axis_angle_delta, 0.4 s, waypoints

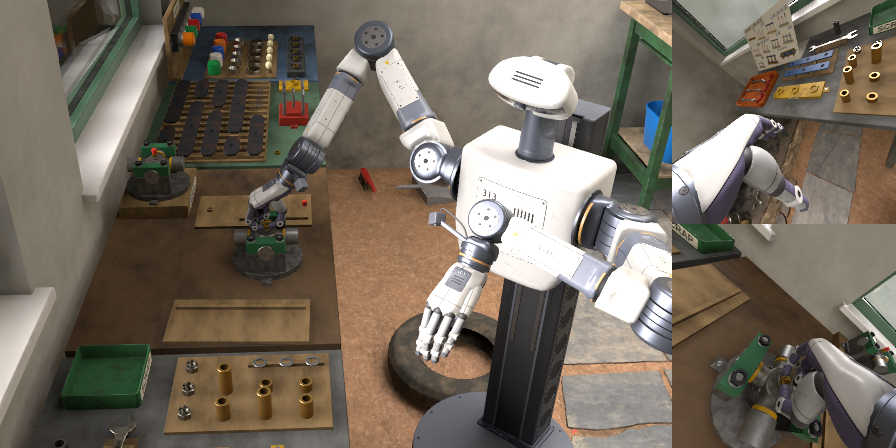R 305 -558 91, 1 0 -100, 73 -69 1, 3, tips 13 33 107, 19 58 109, 6 45 63, -10 42 56, -22 42 51. L 475 73 214, 0 0 -100, -100 0 0, 96, tips 15 12 123, 21 -106 124, 4 -106 125, -13 -107 122, -28 -104 102. Base. Camera 1386 609 1085, -64 -56 -52, -66 75 1

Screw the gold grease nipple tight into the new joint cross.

right position: 0.0 0.0 0.0; rotation: 0.00 0.08 -1.00 8.5; gripper: 0.0; thumb: 0.8 1.6 -1.0; index: 0.3 -1.8 -1.2; middle: 0.0 0.1 -0.1; ring: 0.0 0.1 -0.1; little: 0.0 0.0 0.0
left position: 0.1 0.0 0.0
base: 0.0 0.0 0.0
